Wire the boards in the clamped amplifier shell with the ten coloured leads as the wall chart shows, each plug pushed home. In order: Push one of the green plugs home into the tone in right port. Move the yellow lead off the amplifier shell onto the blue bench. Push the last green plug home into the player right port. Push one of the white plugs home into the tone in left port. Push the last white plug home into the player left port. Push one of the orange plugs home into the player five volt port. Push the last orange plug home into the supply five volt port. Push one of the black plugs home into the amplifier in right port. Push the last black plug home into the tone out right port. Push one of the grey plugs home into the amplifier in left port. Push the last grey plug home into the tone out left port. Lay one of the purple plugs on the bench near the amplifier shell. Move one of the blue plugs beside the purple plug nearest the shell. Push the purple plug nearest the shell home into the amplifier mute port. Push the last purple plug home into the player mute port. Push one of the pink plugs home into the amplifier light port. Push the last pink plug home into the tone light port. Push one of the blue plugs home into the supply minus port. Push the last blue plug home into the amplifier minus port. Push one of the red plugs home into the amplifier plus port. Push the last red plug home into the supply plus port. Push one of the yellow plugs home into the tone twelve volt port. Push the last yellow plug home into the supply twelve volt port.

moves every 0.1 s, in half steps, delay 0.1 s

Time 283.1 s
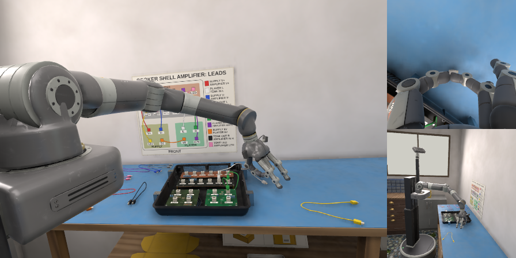C511 R565599470527596503557487419000t500485658i530598674m500506659r470600674e458502436

Ri500519487m500515501r500518487
Rt500494500i500512491r500512490
Ri500507494m500503500
hold
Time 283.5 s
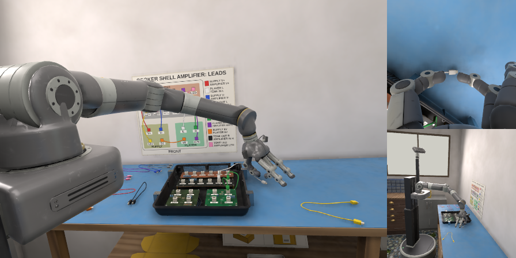C511 R565599470527596503557487419023t500476658i530620661m500522660r470621660e458502436

hold
hold
hold
hold
R503504499500504500500t500498500m500502500
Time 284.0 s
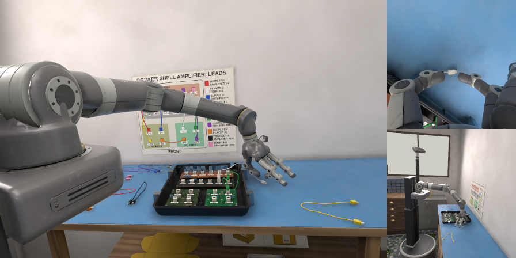C511 R565599470527596503557487419026t500474658i530625657m500524660r470624657e458502436

R504506495499508502500
R507510492499512504500m500502500
R508514490497514503500
R505518491497512503500
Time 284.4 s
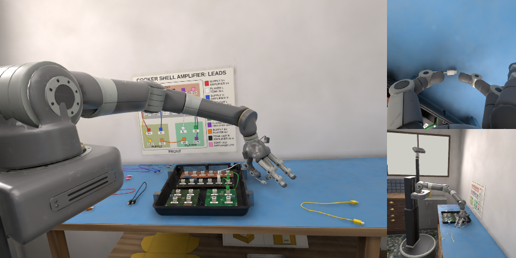C511 R566600469526596502553487416029t500473658i530625657m500525660r470624657e460503435

R503516497499508502500t500499500
R503514497
R501514498
R500510500
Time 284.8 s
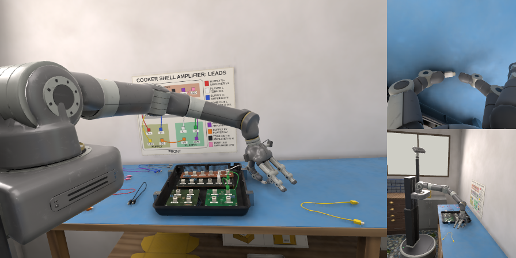C511 R567604468525597498546487412030t500472658i530625657m500526660r470624657e463506434

R500506500500500500500
Rt500499501
hold
hold
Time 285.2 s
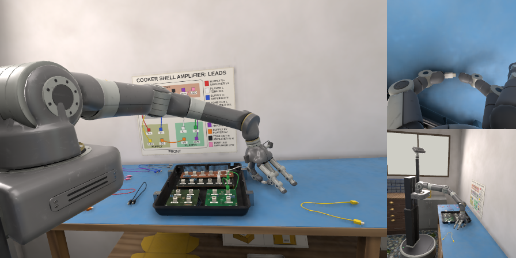C511 R567605468524597499546487412030t500472657i530625657m500526660r470624657e463506434

Rt500504501m500495499
Rm500495500
Rm500495500
Rt500503501m500495500
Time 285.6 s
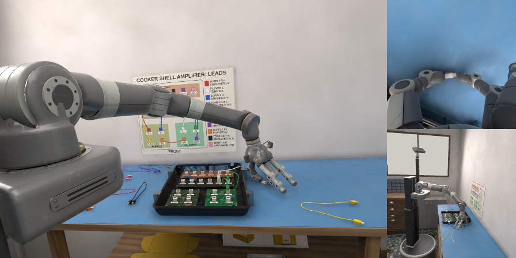C511 R567605468524597499547487412025t500475657i530625657m500523660r470624657e463506434

Rm500495500
Rt500503501m500499500
Rt500503500m500500499
Rt500501500i500499501m500496498r500500501
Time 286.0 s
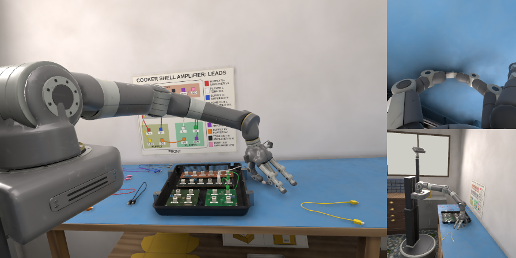C511 R567605468524597499546487412020t500477658i530625657m500520661r470624657e463506434

Rt500502499i500495504m500492497r500498503
R501504498t500503498i500493506m500489495r500493506
Ri500492506r500493506
Ri500492506r500492506
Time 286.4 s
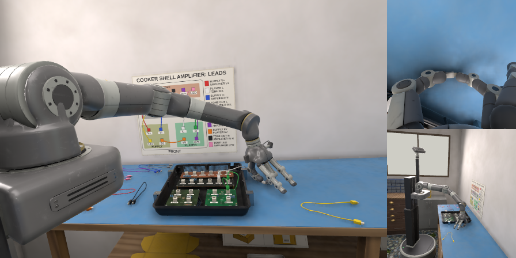C511 R567605468524597499546487412019t500477657i530621660m500519661r470622659e463506434

Ri500492506m500491496r500492506
Rt500504499i500492505r500492506
Ri500492505r500492505
Ri500492505r500492505
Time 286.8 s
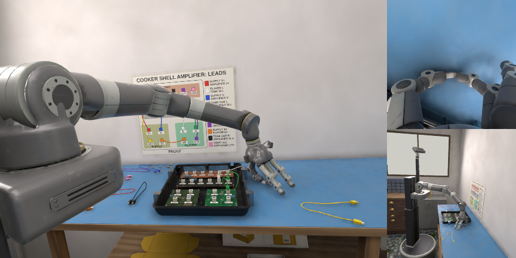C511 R567605468524597499546487412018t500477657i530612667m500519660r470613666e463506434

Ri500492504r500492505
Ri500493504r500492505
Ri500493504r500492505
Rr500494503
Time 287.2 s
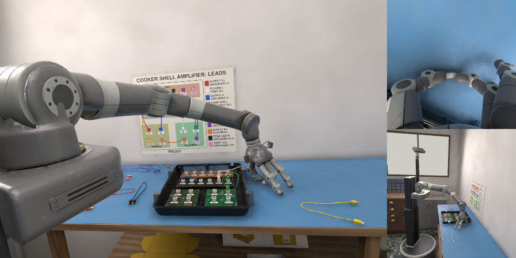C511 R567605468524597499546487412018t500477657i530602672m500519661r470604672e463506434

Ri500494503r500496502
Rm500491496
R498502499r500497501
R498496499
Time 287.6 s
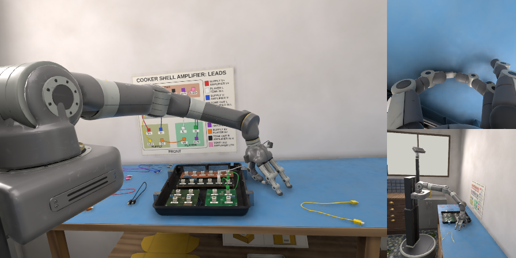C511 R567605468525597498546487412018t500477657i530596675m500518660r470601674e463507434

R500490500r500496502
R500486500t500505498m500491496r500496502
R500486500
R500490500t500506498
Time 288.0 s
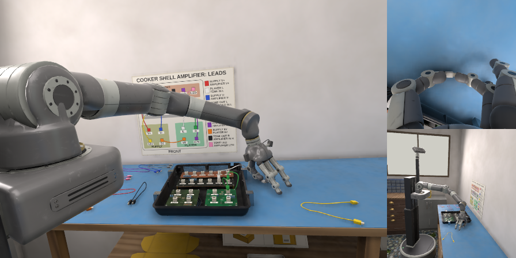C511 R567603468525597498546487412017t500477658i530595676m500517660r470597676e463505434

Rm500491496
hold
hold
R503490499500494500500
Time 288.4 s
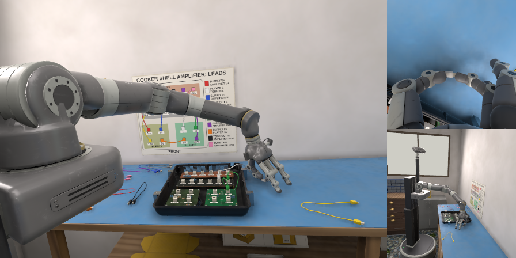C511 R567602468525597498547487412017t500477658i530595676m500517661r470595676e462504434

R503478497500484500500
R509468493500474500500m500492496
R515466488500464500500t500505498
R522476485500452500500
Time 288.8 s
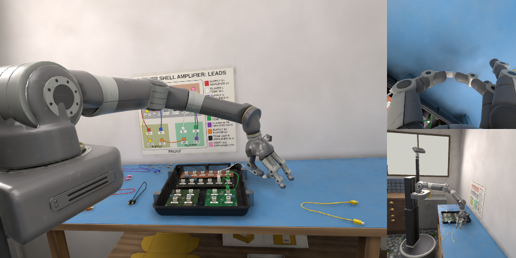C511 R568597467525597502560487421017t500477658i530595676m500517661r470595676e462501435

R526492481499446502500e522488491
R525512483502450501500e529502489
R522530485502456501500
R515538488500466500500
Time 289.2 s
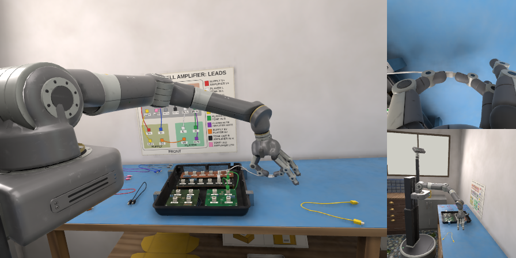C511 R574597463522597511585487449017t500477658i530595676m500517661r470595676e467498433

R509538493500478500500
R503530497500488500500
R501520498
R500510500
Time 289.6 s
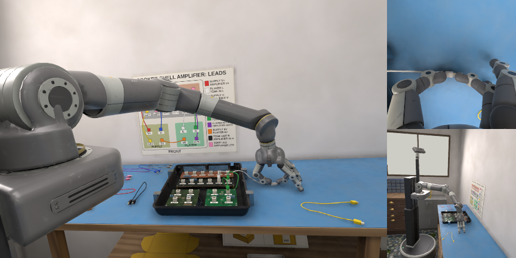C511 R576604462520597514592487463017t500477658i530595676m500517661r470595676e472502431

R500508500
R500510500
hold
hold
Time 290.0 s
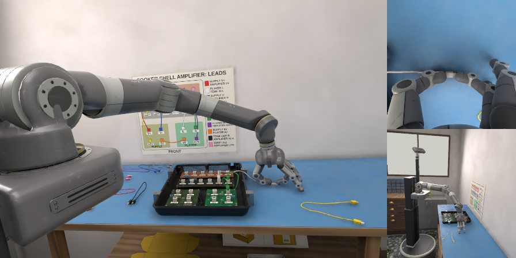C511 R576604462520597514592486463017t500477658i530595676m500518661r470596676e472503431

R500500500500500500500
hold
R502502501
hold
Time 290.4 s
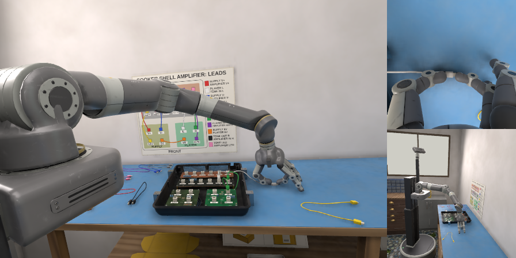C511 R576604462521597514592486463017t500477658i530595676m500518661r470596676e471503431

R500500500
R500500500500500500500
hold
hold
Rm500492496
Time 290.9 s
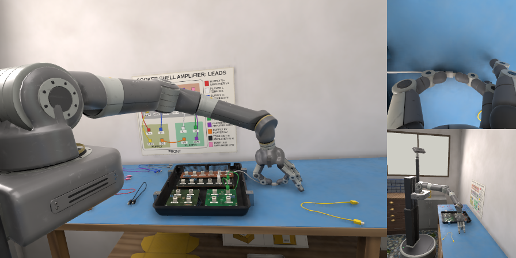C511 R576604462521597514592486463017t500477658i530595676m500518661r470595676e471503431

Rt500503498i500503499m500494496r500503498
Rt500499499i500515492m500500498r500511494
Rt500495500i500521488m500506499r500524485
Rt500494501i500522486m500508500
Rt500495500i500518487m500508500r500516489
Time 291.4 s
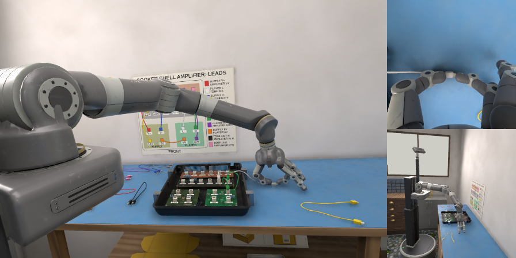C511 R576604462521597514592486463021t500475658i530611668m500520660r470611668e471503431

Rr500510492
Rt500497500m500502500
hold
Rt500499500
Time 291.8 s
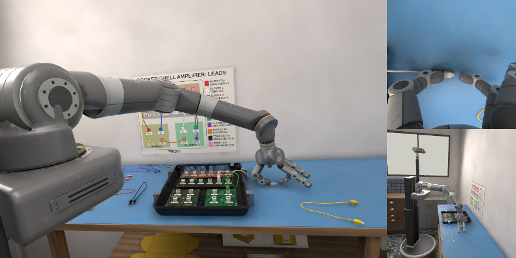C511 R576604462521597514592486463031t500472657i530624657m500526660r470624658e471503431

hold
R498498499t500501500
R498494499502500501500
R497486501
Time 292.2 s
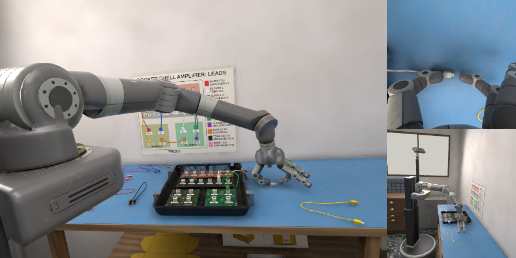C511 R576604462520597514592486463032t500471657i530625657m500526660r470624657e471503431

R500474500
R500470500
R501478498
R501488498
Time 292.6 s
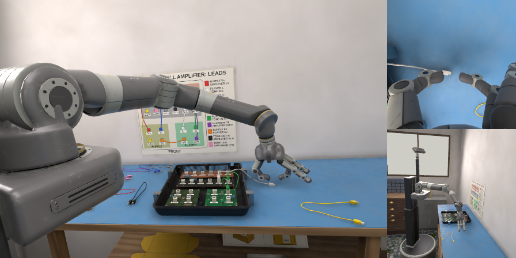C511 R575599462520597515592486463031t500472657i530625657m500526660r470624657e470499431

R500494500499500502500
hold
hold
hold
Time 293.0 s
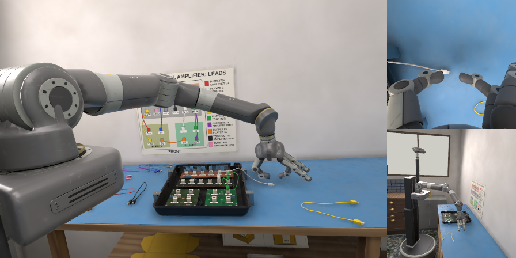C511 R575598462520597515592487463031t500472657i530625657m500526660r470624657e471498431

hold
R500496500501506496500t500505500m500495500
R498488499504514495500
R496478501505526491500m500495500
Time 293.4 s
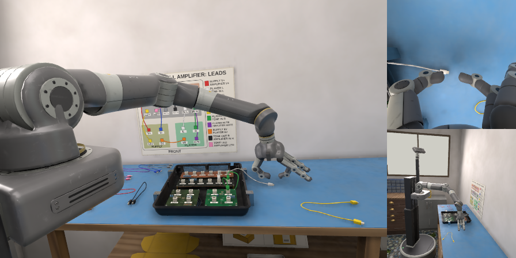C511 R575597462522597515590486459027t500474657i530625657m500524660r470624657e470498432

R496472501507538487500t500503500m500495500
R496464501509550482500t500502500m500495500
R495456502510558478500t500503500
R494452504510562478500t500503500
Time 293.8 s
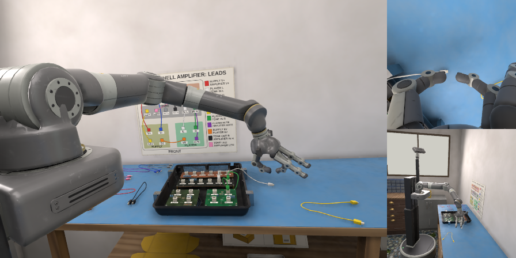C511 R575590462536593511570481432018t500477658i530625657m500518660r470624657e459496435

R494454504510562478500t500499500
R495458502507560479500t500501499i500498502m500496498r500497503
R494464504507556479500i500500499m500499500r500501500
R490472505507554479500t500502499i500498501m500497499r500497502
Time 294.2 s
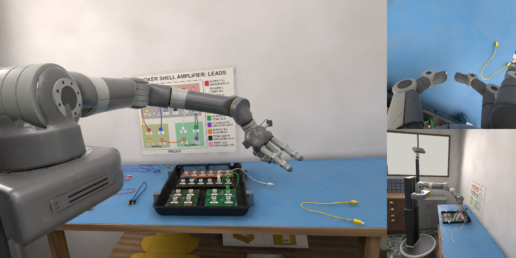C511 R574580462552585497528480406014t500478657i530624658m500516659r470624658e446499439

R484484503507552481500t500500501i500501499m500501501r500501499e474550501
R482500504506548483500t500502501i500505496m500502501r500502498
R479520505506544483500i500505496m500502501r500503497
R479540505505538485500i500503497r500504496
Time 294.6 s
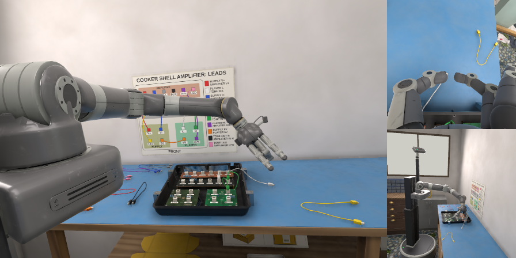C511 R570578463559578480488484402013t500480658i530623659m500516660r470622660e439508439

R482554504504528489500r500504496
R489560502502516494500i500501499
R494560500501506498500i500504497
R498552499
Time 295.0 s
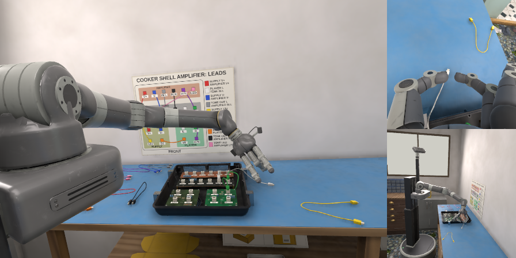C511 R567589463560575471469488406012t500481658i530622660m500516660r470621660e440518437

R498538499i500502498
R498522499
R500512500
hold
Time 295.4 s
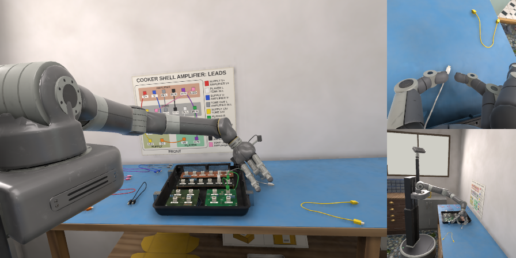C511 R567597463560575471469488406012t500481658i530625656m500516660r470621660e441523436

hold
R500498500502502501500
R502500501503506503500
R506504502504510506500
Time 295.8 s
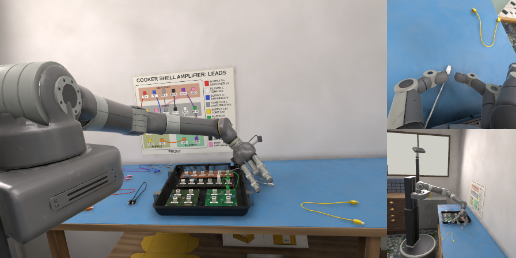C511 R567597463559575471468489406012t500481658i530625657m500516660r470621660e441523436

R510508501506514508500
R511512504507514511500
R512514502507512511500
R511516500506510508500
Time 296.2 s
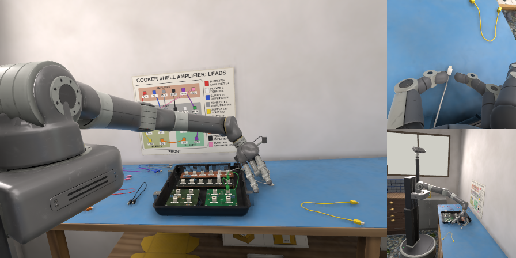C511 R569599464551580469460490409012t500481658i530625657m500516660r470621660e450520435

R507518498505506504500
R505518498
R504516499
R504512499
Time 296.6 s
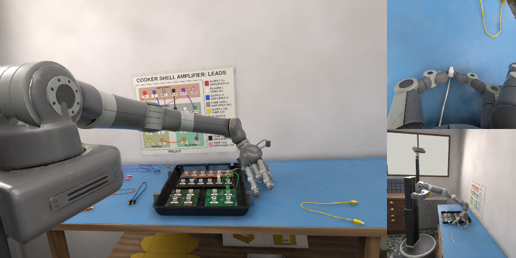C511 R570603464548582469457492410012t500481658i530625657m500516660r470621660e456520434

R503508499
R501506498
Rr500503498
Rr500503497
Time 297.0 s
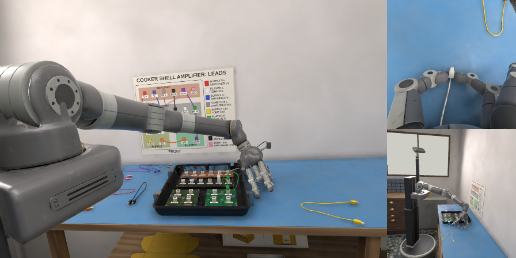C511 R570605463548582469457491410012t500481658i530625657m500516660r470622659e458521433

Rr500503497
Rr500503497
Rr500501499
hold
Rr500499501
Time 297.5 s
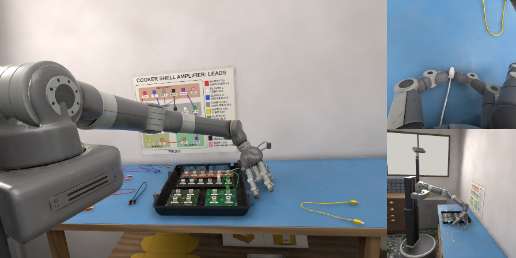C511 R571605463548582469457492410012t500481658i530625657m500516660r470625656e457521433

hold
R501500498
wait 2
Rt500504500m500496500
Rt500505500m500495500
Rt500505500m500495500
Rt500499500m500499500
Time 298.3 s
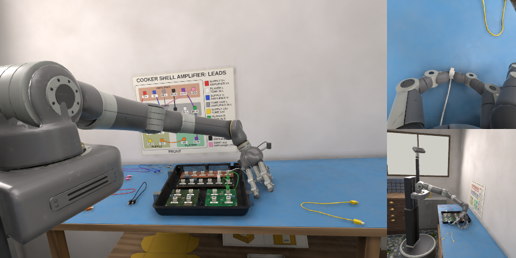C511 R571605463548582469457492410007t500484658i530625657m500514660r470625657e457521433

Rt500501498i500498502m500496497r500498502
Rt500503497i500493506m500493495r500493506
Rt500505497m500492495r500493506
Rt500504498i500493506m500493497r500493506
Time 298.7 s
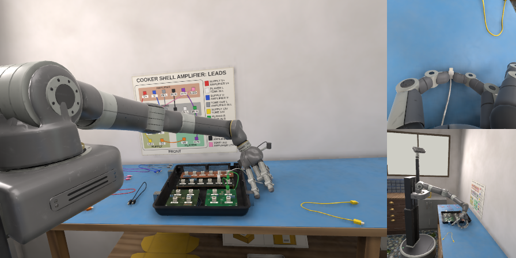C511 R571605463548582469457492410005t500484657i530621660m500512659r470623659e457521433

R500500500t500505498i500492506m500492497r500492506
R500498500t500506497i500492506
R500494500i500492506m500492496r500492506
R500484500t500507497i500492505m500491496r500492506
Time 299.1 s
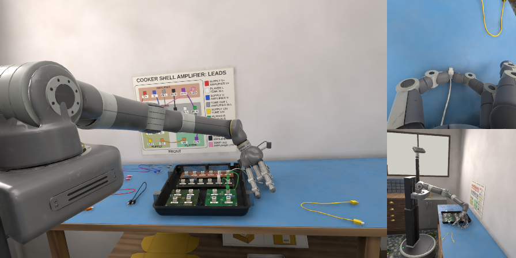C511 R570604463548582469457491410005t500484658i530613666m500512660r470619662e457521433

R500474500i500493504r500492506
R500462500t500506497i500497502m500492496r500492505
R500458500t500503498i500495503m500495497r500492505
R500468500i500496502m500496498r500493504
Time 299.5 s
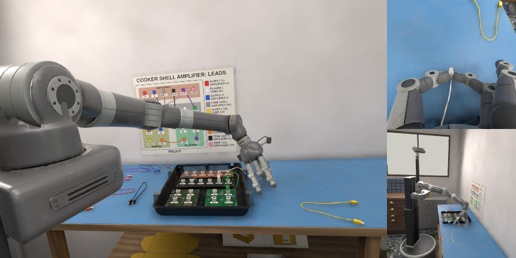C511 R570598463548582469457492410005t500485658i530606671m500512660r470608669e455518434

R500478500i500500499r500494503
R500490500i500501499
Ri500500499
hold
